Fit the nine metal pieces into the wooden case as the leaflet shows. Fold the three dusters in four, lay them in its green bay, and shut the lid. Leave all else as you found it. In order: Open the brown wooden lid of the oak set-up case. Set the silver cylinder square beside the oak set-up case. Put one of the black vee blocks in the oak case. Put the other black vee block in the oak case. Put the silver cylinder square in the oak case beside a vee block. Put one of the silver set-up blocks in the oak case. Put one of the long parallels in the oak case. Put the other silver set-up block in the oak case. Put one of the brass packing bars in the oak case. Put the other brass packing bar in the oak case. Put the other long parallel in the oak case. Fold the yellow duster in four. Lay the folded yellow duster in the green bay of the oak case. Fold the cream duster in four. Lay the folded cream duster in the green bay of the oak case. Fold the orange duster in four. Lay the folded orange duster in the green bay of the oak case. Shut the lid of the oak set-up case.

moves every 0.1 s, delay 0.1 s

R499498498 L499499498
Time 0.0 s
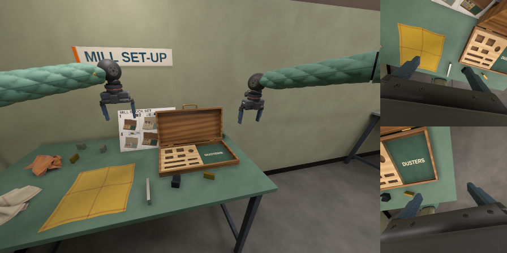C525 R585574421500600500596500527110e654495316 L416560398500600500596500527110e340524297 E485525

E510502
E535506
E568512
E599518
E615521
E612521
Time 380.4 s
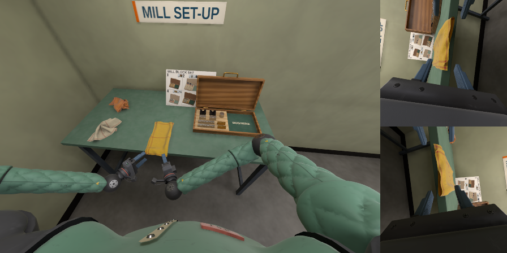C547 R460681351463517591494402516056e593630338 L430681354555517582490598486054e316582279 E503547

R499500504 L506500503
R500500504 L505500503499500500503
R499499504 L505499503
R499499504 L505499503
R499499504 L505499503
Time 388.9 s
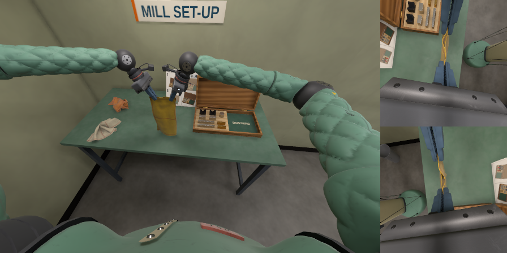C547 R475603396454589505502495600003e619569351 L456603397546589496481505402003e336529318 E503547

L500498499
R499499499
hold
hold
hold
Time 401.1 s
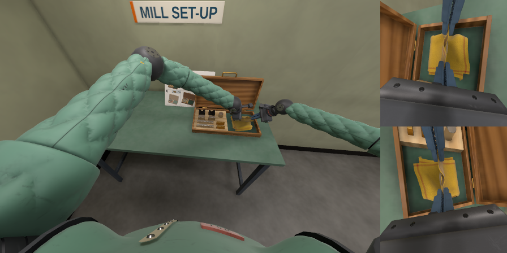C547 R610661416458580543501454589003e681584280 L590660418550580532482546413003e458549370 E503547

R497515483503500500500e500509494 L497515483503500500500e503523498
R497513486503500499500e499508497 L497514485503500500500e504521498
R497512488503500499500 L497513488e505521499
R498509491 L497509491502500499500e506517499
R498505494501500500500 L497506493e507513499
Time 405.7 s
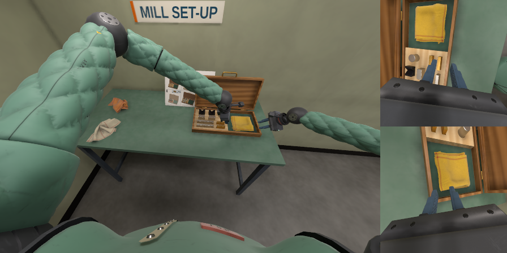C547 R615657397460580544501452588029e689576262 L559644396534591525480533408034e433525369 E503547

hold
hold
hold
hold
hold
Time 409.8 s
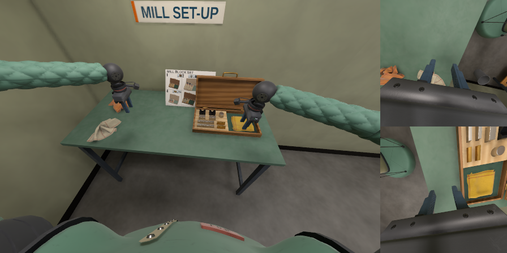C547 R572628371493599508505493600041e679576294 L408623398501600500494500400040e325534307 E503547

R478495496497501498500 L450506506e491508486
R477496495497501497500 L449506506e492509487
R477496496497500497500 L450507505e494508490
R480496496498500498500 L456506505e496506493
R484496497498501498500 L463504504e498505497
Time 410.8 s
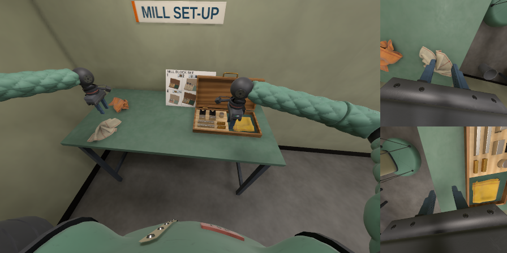C547 R554625369501600500506500600041e667579313 L368630403501600500494500400040e317541291 E503547

hold
hold
hold
R501499498
R503499498 L503498498
hold
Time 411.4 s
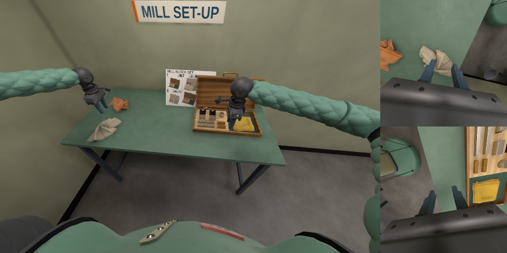C547 R553625368501600500506500600041e666579313 L368630404501600500494500400040e317541291 E503547

hold
hold
hold
L499503500
L497509501500501501500
L495517503500502501500
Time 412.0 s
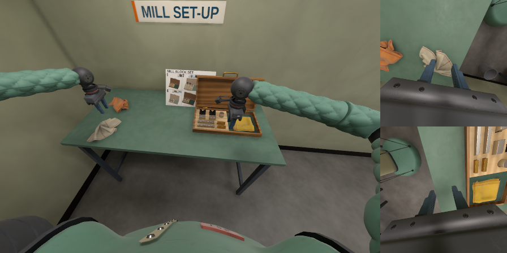C547 R554625368501600500506500600041e667578313 L368630404501600500494500400040e317541291 E503547

L494523504501502500497
L492531505501502500500
L490535505500503500500e507516517
L489539506500503500500e508519519
L489539506500503500500e509516519
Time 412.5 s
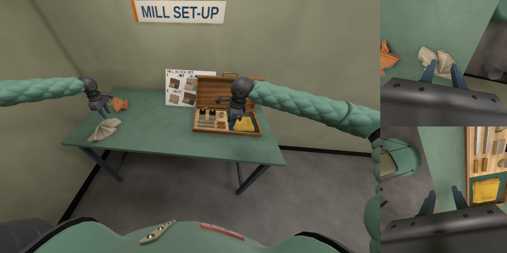C547 R554625369501600500506500600041e667578313 L364644406500600500490500400037e319545295 E503547

L490538506501503501500e511512522
L491537506501503501500
L493533504
L497527501
L499521499
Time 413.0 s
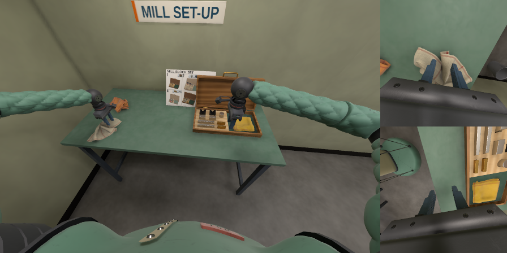C547 R554625368501600500506500600041e667578312 L359665410500600500486500401037e322552302 E503547

L500513499
L501506499
L501501499
hold
hold
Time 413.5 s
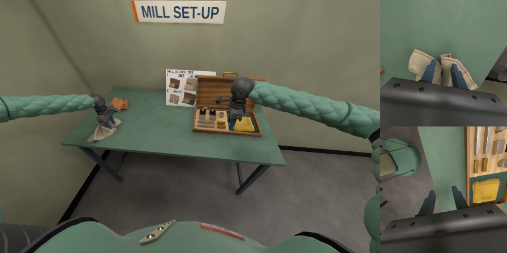C547 R554625368501600500506500600041e667578312 L358672410500600500486500401037e323555304 E503547

L501500499
L501503498
L502507498500501500500e508503514
L502510497
L502510498
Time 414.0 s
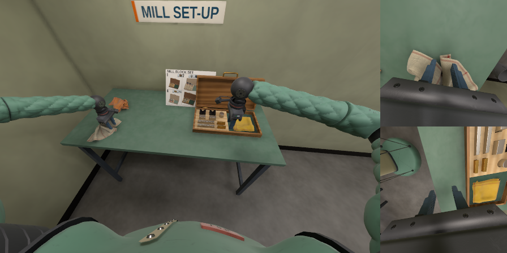C547 R554625368501600500506500600041e667579313 L358674410500600500485500401037e323555305 E503547

L501511496
L501508497
L501505498
hold
hold
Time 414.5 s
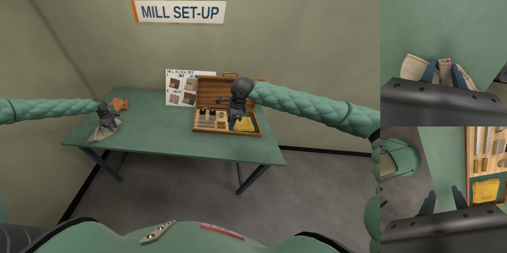C547 R554625368501600500506500600041e667579312 L359680409500600500485500401037e324557306 E503547

hold
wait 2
L500499498
L500500498
L501500499
L501500499499500500497
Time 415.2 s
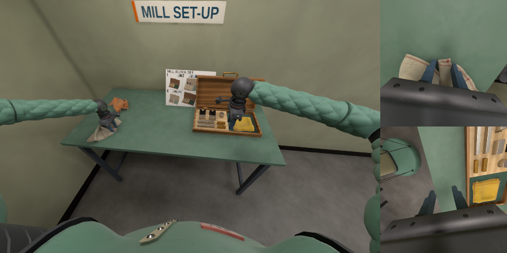C547 R554625368501600500506500600041e667579312 L359681409500600500485500401037e324557306 E503547

L501500499
L501500499500500500500
L501500499501500500509
L501500499500500500495
L501499499500500500500
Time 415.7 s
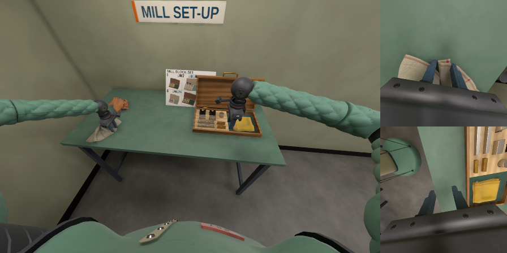C547 R554625368501600500506500600041e667579312 L359681409500600500485500401034e325558307 E503547

hold
L501500499
L501500499500500500494
hold
L501499499501500500493
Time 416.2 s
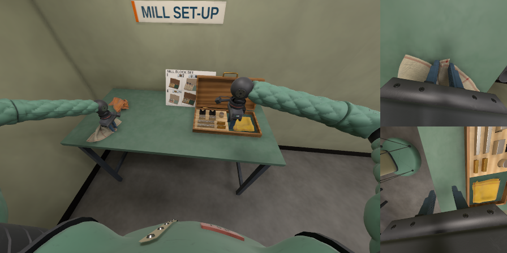C547 R554625368501600500506500600041e667579313 L359681409500600499485499401023e325558307 E503547

hold
L501500499500500500493
hold
L501499499500500500496
hold
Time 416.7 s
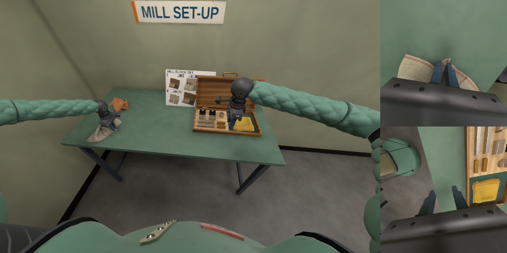C547 R554625369501600500506500600041e667579313 L359681409500600499485499401006e325558307 E503547

hold
L501500498
hold
hold
L501499499
hold
hold
L501500498
hold
L501499498
hold
hold
L501500499
hold
hold
L501499499
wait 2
L501500499
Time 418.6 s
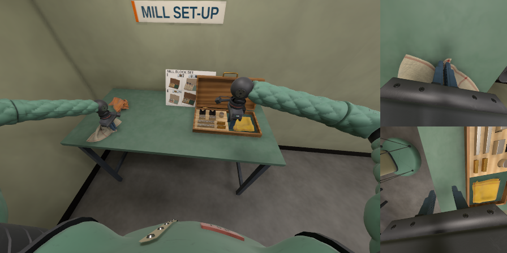C547 R554625368501600500506500600041e667579313 L359681409500600500485500401005e325558307 E503547

hold
L501499498
hold
hold
hold
L501500499
hold
L501499499
hold
hold
hold
L501500499
hold
L501499499
hold
hold
hold
L501500499
hold
L501499499
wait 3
L501500499
hold
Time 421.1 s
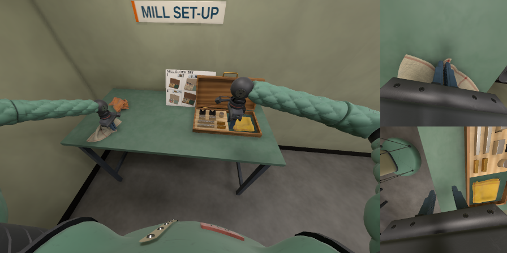C547 R554625368501600500506500600041e666579313 L359681409500600500485500401005e325558307 E503547

L501499499
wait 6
L501500499
hold
hold
R498500500500500501500 L501494499
R495500501500500503500 L501488499
R492500502500501505500 L500478499501500500495
R491500502501501506500 L501471498
R487501503501500507500 L501463498500500500500
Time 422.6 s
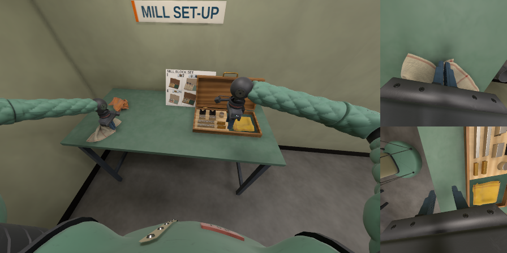C547 R552625369497600500506500600041e666580313 L359677409500600500485500401004e324557305 E503547

R484502504501500508500 L502458498e499488499
R483502506501501509500 L501455499e498487498
R483502506501501509500 L502456498e499487497
R483502506501501509500 L503458497
R483502505501500509500 L503456496
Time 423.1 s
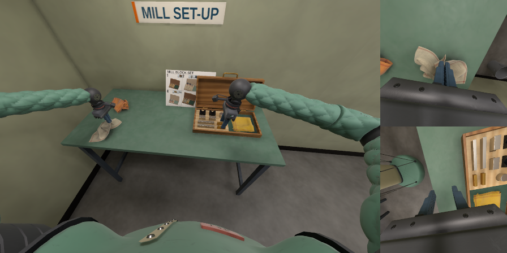C547 R544627372484599501508500600041e665584313 L359658409500600500485500401002e320551299 E503547

R483501505502500509500 L503457496
R483501505502501509500 L504457496
R483501505501501509500e493510504 L505457496e502489500
R484502505501501509500e493509504 L507458496
R484502506501501509500 L510458496
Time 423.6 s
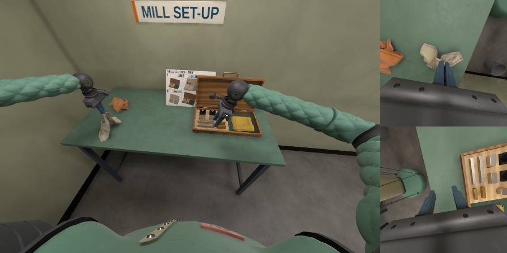C547 R534628376468595503509499600041e663589314 L361636407500600500485500401002e317546292 E503547

R484501506501501509500 L512458496
R483501505501500509500 L515460495
R483501505501500509500 L518461496
R484501505501501509500 L520463495e506488511
R484501505501501509500 L523462495
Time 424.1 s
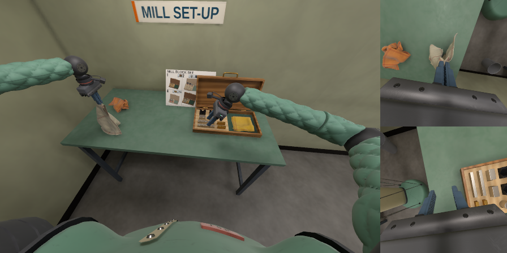C547 R525629379454589505509499600041e660594314 L367616406500600500485500401002e317542290 E503547

R484500505502501509500 L523463495
R483500506502501509500 L523463495
R483501505501501509500 L523463495
R484501505501500509500 L525465495
R484501505501500509500 L528468495e510486517
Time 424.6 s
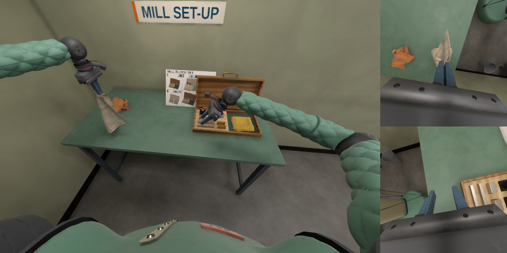C547 R516630382441580508511499599041e657601314 L378598404500600500485500401002e318537291 E503547

R484500506501501509500 L531471495e511485518
R484500505501501509500 L535474495e513485521
R484501505501501509500 L538479496e514487523
R484500506502501509500 L540483496e515487524
R484500505502501509500 L541488496e516489525
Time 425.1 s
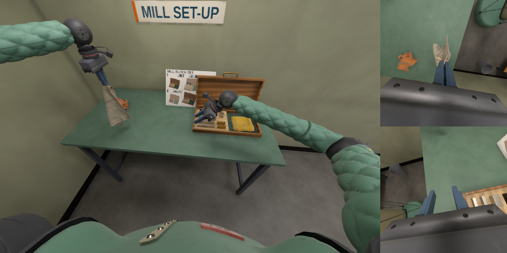C547 R507631386429570509512500599041e653608314 L394584402500600500485500401002e322530297 E503547

R483500505501500509500 L542489496e517489526
R484500505501500509500 L541490496e518489526
R484500505501501509500 L542490496e519489527
R484500505501501509500 L542491496e520490527
R484499505501501509500 L542490496e521489527
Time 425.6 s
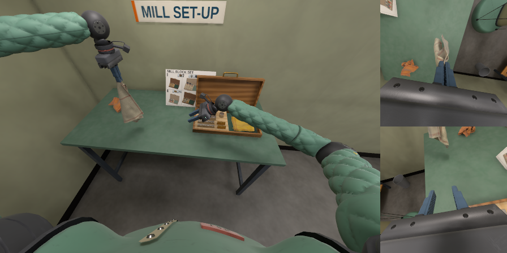C547 R498632389419558511513500599041e648616314 L415579401500600500485500401002e329524307 E503547

R485500505501501509500 L541491496e522490527
R486500505501501508500 L537491496e521490525
R489500503501501507500 L532493496
R491498502501500505500 L524493497
R494499501501500504500 L516495497
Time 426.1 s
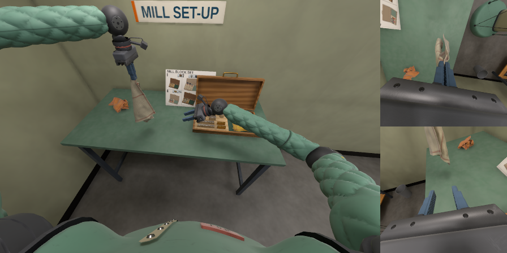C547 R490633392412545513515500599041e642623313 L434576400500600500485500401002e337518317 E503547

L509497498
R500499499
hold
hold
hold
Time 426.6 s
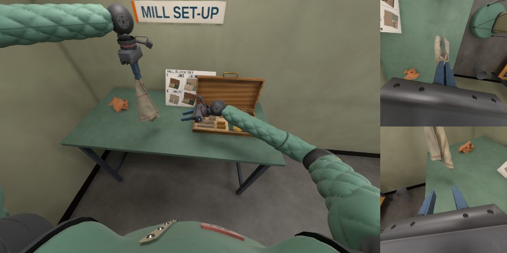C547 R488633393410542513515500599041e640626313 L438575399500600500485500401002e339518319 E503547

hold
hold
hold
hold
hold
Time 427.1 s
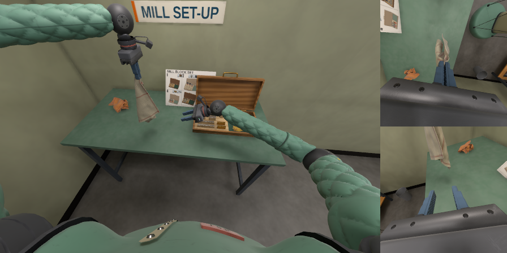C547 R489633393410542513515500599041e640626313 L438575399500600500485500401002e339518319 E503547

hold
hold
hold
hold
hold
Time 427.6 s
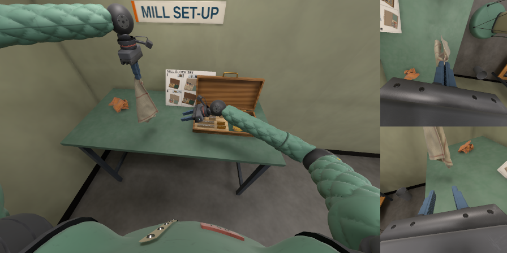C547 R489633393410542513515500599041e640626313 L438575399500600500485500401002e339518319 E503547

hold
hold
hold
hold
hold
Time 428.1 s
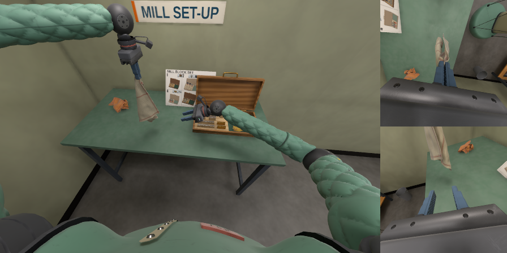C547 R489633393410542513515500599041e640626313 L438575399500600500485500401002e339518319 E503547

hold
hold
hold
hold
hold
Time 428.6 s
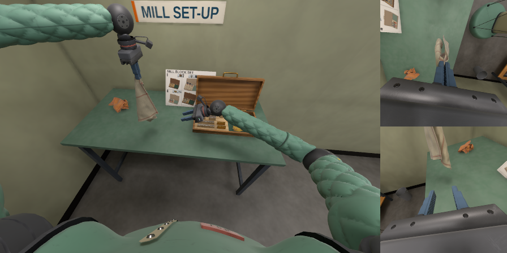C547 R489633393410542513515500599041e640626313 L438575399500600500485500401002e339518319 E503547

hold
hold
hold
hold
hold
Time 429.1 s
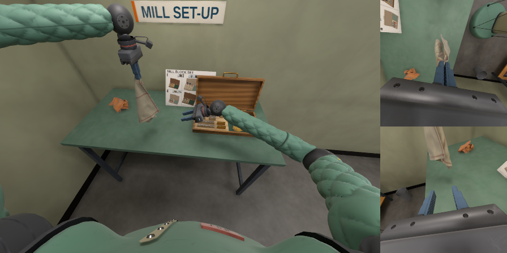C547 R489633393410542513515500599041e640626313 L438575399500600500485500401002e339518319 E503547

hold
hold
hold
hold
hold
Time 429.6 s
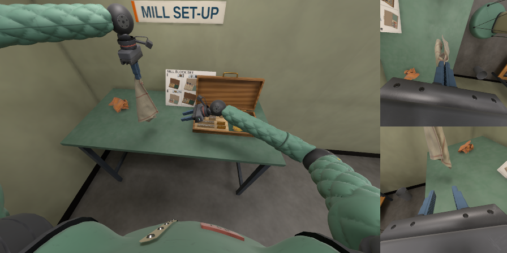C547 R489633393410542513515500599041e640626313 L438575399500600500485500401002e339518319 E503547

hold
hold
hold
hold
hold
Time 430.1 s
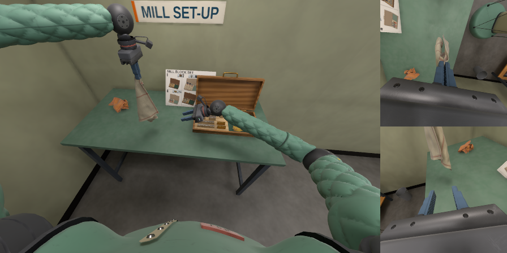C547 R489633393410542513515500599041e640626313 L438575399500600500485500401002e339518319 E503547

hold
hold
hold
hold
hold
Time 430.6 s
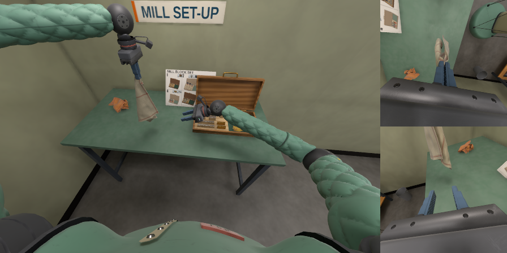C547 R489633393410542513515500599041e640626313 L438575399500600500485500401002e339518319 E503547

hold
hold
hold
hold
hold
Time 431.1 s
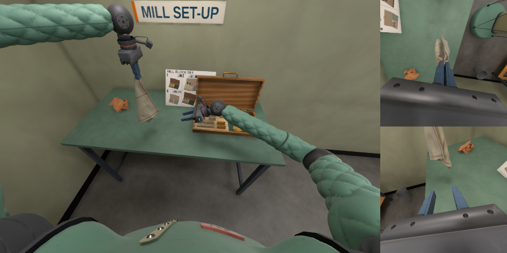C547 R489633393410542513515500599041e640626313 L438575399500600500485500401002e339518319 E503547

hold
R498497500500498501500
R495497502499496502500
R491496504499493503500
R487496506498491504500
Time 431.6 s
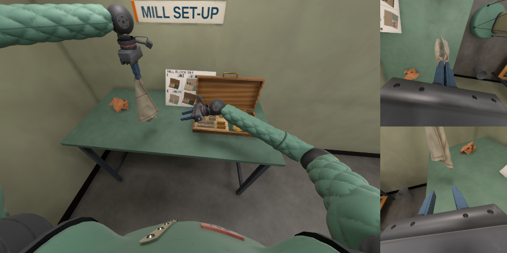C547 R487633394409541509511501599041e639626314 L438575399500600500485500401002e339518320 E503547

R483496508498488506500e469511517
R482495509498487507500
R481494510498486507500
R481494510497486507500
R481494510497486507500
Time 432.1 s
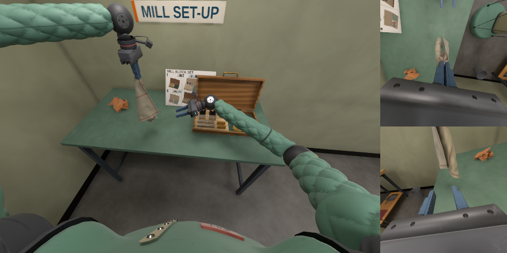C547 R478631398406531487488505599041e625631321 L438575399500600500485500401002e339518319 E503547

R481494510498486507500
R482494510498486507500
R482494510498485506500
R482494510497485506500
R482494510497486507500e451491524
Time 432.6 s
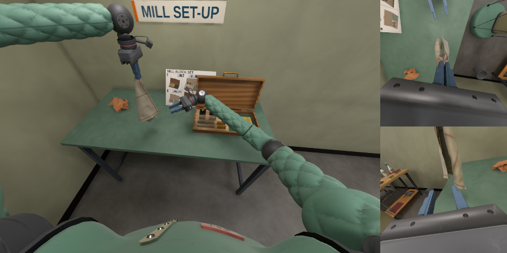C547 R467628405410517459460507591041e600633332 L438575399500600500485500401002e340517319 E503547

R484495508498488506500e454491521
R488495507499490505500e459490518
R491495505499492504500
R494496503499495503500
hold
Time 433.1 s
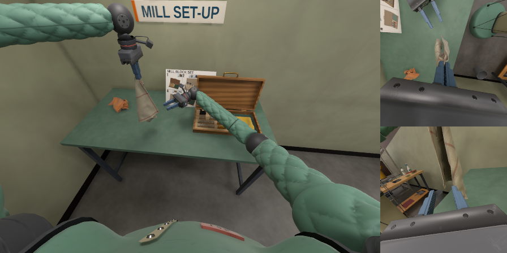C547 R461627409417509445445506583041e586631338 L439575399500600500485500401002e340517319 E503547

R500498499500499500500
hold
hold
hold
hold
